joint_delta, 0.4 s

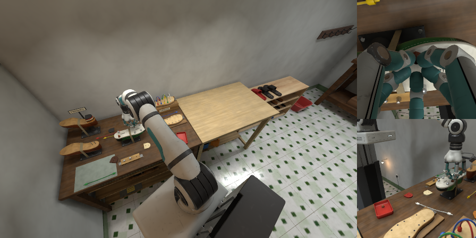R joints 5 66 59 0 54 167, 749 -55 147, 0 0 -100, -99 -14 0, 14, tips 0 -16 145, 14 -4 144, 9 11 145, -9 12 144, -14 -5 144. Torso joints 834. Base. Camera 3 133 978, 49 -45 -75, -68 -74 0

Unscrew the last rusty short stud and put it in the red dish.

R501520491504487491498t500502502i500499502m499500502r500499502l500500502 B500500500
